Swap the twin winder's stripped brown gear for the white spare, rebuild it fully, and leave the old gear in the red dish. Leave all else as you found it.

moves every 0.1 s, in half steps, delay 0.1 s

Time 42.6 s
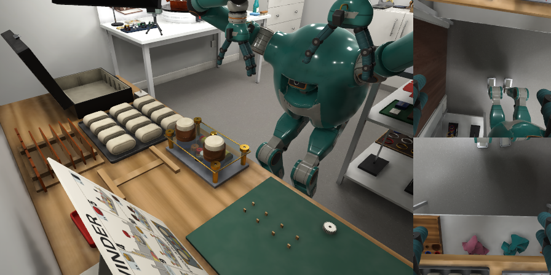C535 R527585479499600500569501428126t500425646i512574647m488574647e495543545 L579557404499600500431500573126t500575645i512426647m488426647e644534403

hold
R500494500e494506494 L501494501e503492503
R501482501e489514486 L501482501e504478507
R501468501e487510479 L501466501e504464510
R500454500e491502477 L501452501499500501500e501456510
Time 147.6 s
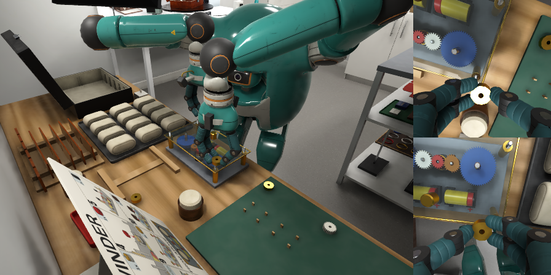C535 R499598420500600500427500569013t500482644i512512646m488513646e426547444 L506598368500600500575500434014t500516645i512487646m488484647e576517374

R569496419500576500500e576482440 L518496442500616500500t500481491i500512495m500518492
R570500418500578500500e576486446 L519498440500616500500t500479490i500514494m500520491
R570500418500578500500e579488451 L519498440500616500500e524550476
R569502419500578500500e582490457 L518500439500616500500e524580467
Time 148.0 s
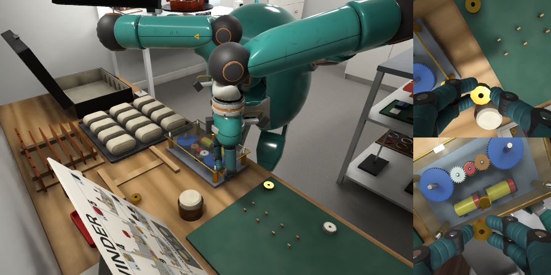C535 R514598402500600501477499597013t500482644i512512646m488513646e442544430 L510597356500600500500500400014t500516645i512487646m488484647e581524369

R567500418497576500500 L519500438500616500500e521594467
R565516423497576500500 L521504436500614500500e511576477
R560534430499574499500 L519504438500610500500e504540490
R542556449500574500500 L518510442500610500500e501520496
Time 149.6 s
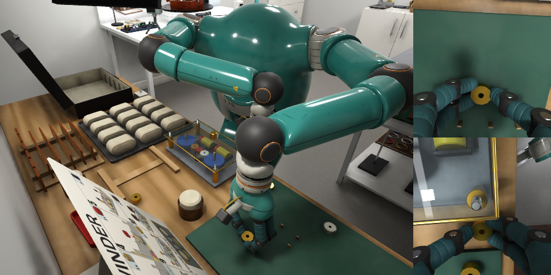C535 R532621379500600500578500563013t500482644i512512646m488513646e469554418 L519617329499600500437500578014t500517645i512487646m488484647e586555361

Lt500482492i500512495m500518492
Ri500486495 Lt500480491i500513495m500520492
Rt500511496i500492497m500491497 Lt500488495i500508497m500512496
R500500500t500502500i500498500m500498500 L500502500t500498500i500501500m500502500
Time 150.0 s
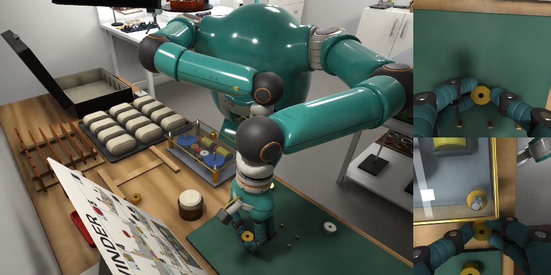C535 R532621379500600500577500563013t500482644i512512646m488513646e469554418 L519617329499600500437500577014t500517645i512487646m488484647e586555361

Rt500499500i500501500m500501500 Lt500501500i500499500m500499500
Rt500498500i500502500m500502500 Lt500502500i500497500m500497500
R500500500t500497499i500504499m500503499 L500502500t500503500i500496500m500496500
Rt500494500i500509500m500509500 Lt500506500i500493500m500494500
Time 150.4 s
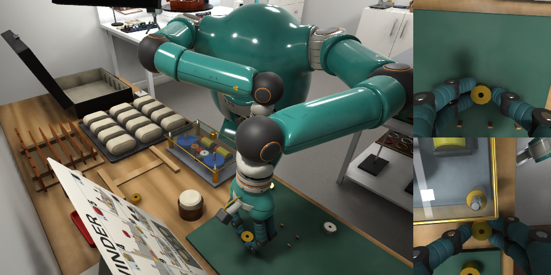C535 R532621380500600500577500563018t500479645i512514646m488515646e469554418 L518617329499600500437500577018t500519646i512484647m488482647e586555361

R500490500t500496500i500508500m500507500 L500492500t500507500i500493500m500493500
R500470500t500499500 L500470500t500509500i500494500m500492500
R499444501t500502500 L503444500500490500500t500504500i500496500m500496500e499466501
R499422501t500501500e496454507 L510424501500466500500t500501500m500499500
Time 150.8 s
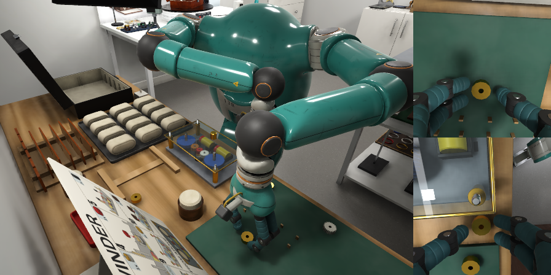C535 R532617380500600500577500563029t500476645i512522646m488522646e469552418 L519613329499600500436500577033t500526646i512477647m488475647e586554361

R490412510500498500500t500501500e486448511 L528420503499446499500
R468420530t500500501e459452519 L561438507500438500500t500499500m500501500
R444440551500498500500 L591462511501434499500
R428468564 L605484513501434499500
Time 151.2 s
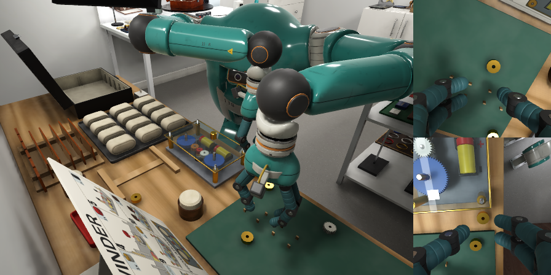C535 R527599384500600500577500564028t500477645i512522646m488522646e464542420 L528598330500600500411500547034t500526646i512476647m488475647e593545363

R423490570e411490542 L608498513501434499500
R424500568501498501500e414490547 L608504513503434500500
R433502560 L603514512501434501500
R449504546 L585532511500434500500
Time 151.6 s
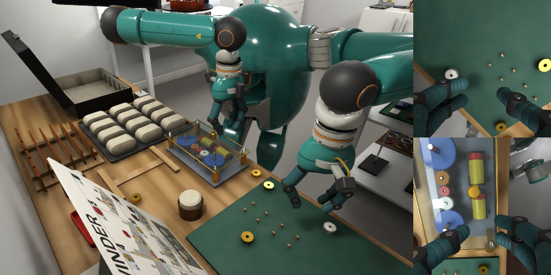C535 R511597398500600499576501565028t500477646i512522646m488522646e446539429 L551597333500600500400500499034t500526646i512476647m488475647e614542367

R466506531503498500500 L562548508501434499500
R483504514 L531552503501434499500
L510544501501444499500
L500524500500470500500
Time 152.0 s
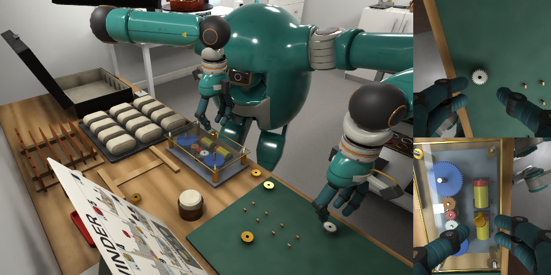C535 R505598404500600500575500566028t500477646i512522646m488522646e437540435 L562607334500600500412500453034t500526646i512476647m488475647e626544372

hold
hold
R499520499
R497538494t500504500i500497500m500497500
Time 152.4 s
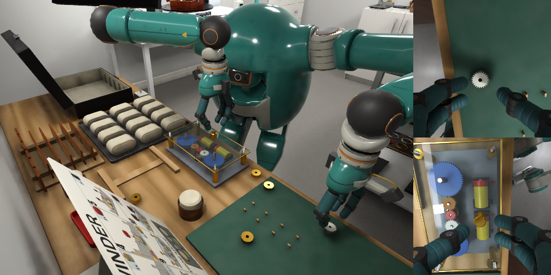C535 R505598404500600500575500566028t500477646i512522646m488522646e437540435 L562609334500600500416500446034t500526646i512476647m488475647e626545372

R499540496500502500500t500505500i500496500m500496500
R500532497i500496500
R500518500t500503499i500498500m500499500
Rt500512496i500491498m500492498
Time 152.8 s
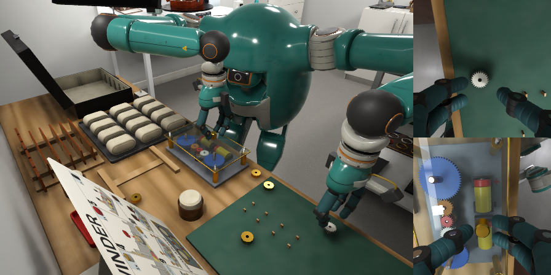C535 R505606403500600500576500565020t500481645i512519646m488519646e437544434 L562609334500600500416500446034t500526646i512476647m488475647e626545372

R500500500t500503499i500498500m500498500
Rt500509497i500494498m500494498
Rt500516493i500490496m500490496
Rt500526486i500482492m500481492
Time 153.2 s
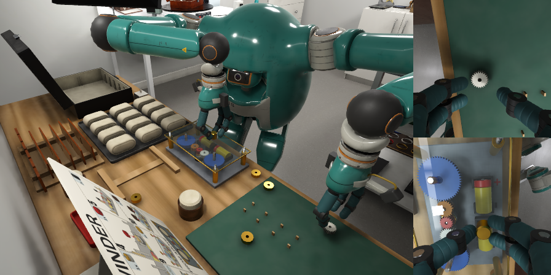C535 R505606403500600500576500565011t500486644i512514645m488514645e437545434 L562609334500600500416500446034t500526646i512476647m488475647e626545372

Rt500525486i500482492
Rt500526485i500480491m500484493
R503494503t500526485m500485494
R503488503
R503480503
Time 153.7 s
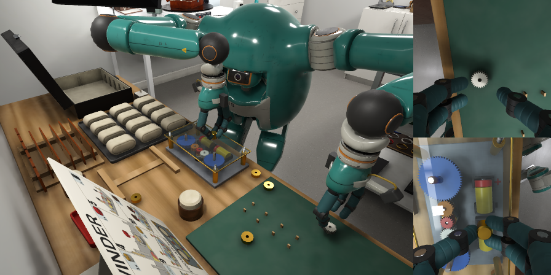C535 R505606403500600500576500565005t500488644i512512645m488509644e437545434 L562609334500600500416500446034t500526646i512476647m488475647e626545372

R503476503
R503468503
R503464503
R503474503
